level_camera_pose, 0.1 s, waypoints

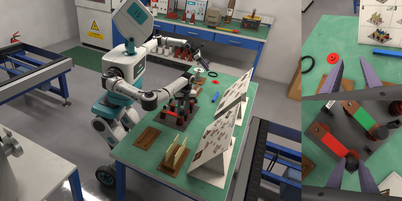R 250 860 1152, -1 100 0, 99 1 11, 33. L 517 784 1688, 68 72 -11, -16 0 -99, 44. Base. Camera 938, 3 56 83, 100 -6 0
R562715538499600500599501511033 L629696672568572489484500401044 B500500500

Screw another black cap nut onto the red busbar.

R562718538500600499600500510000 L629696672568572489485500401044
